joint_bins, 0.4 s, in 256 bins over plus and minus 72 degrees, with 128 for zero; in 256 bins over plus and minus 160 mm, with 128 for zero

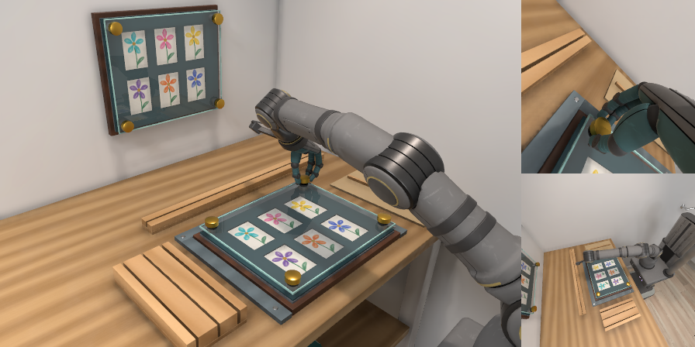R joints -22 50 -43 55 -5 82 87, 579 -101 53, 0 0 -100, -10 -99 0, 21, tips 13 20 105, 21 54 106, 5 54 105. Torso joints 420. Base. Camera 12 585 511, 64 -62 -45, -68 -73 2

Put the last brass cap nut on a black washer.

134 96 144 169 123 72 63 86 129 125 128 128 131 128 128 131 128 128 128 128 128
